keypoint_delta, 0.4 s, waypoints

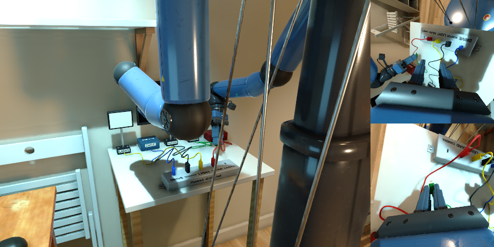R 133 407 946, 0 85 -52, -70 -37 -61, 13. L -42 278 780, 57 79 23, -73 61 -30, 36. Base. Camera 1225, 0 33 95, 100 0 0

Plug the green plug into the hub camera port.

R562471481407485493443485502 L500500500 B500500500
